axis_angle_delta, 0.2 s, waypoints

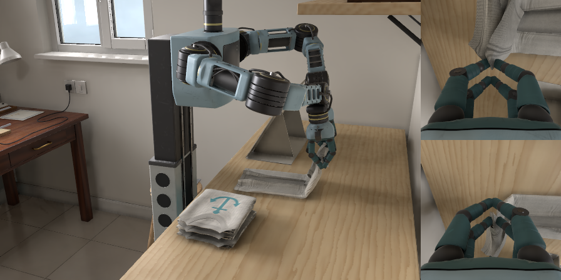R 447 -81 965, 17 0 -98, -98 -3 -17, 0, tips 19 -2 132, 19 7 133, -19 16 130, -19 -2 130. L 436 104 965, 17 0 -99, -99 -3 -17, 1, tips 18 10 129, 19 -7 131, -19 -5 132, -19 5 132. Base. Camera 512 -1352 1483, -31 89 -34, 95 32 -2

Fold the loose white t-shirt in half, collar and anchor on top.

right position: -0.2 0.0 0.1; rotation: -0.06 -1.00 -0.01 0.3; thumb: 0.0 2.7 -1.9; index: 0.0 -4.2 -3.3; middle: 0.0 -3.4 -2.1; ring: 0.0 3.3 -2.7
left position: -0.2 0.0 0.1; rotation: -0.04 -1.00 -0.08 0.1; gripper: 0.0; thumb: 0.0 -2.2 -1.3; index: 0.0 3.5 -2.7; middle: 0.0 3.6 -2.9; ring: 0.0 -3.7 -3.0
base: -3.2 -0.2 0.0
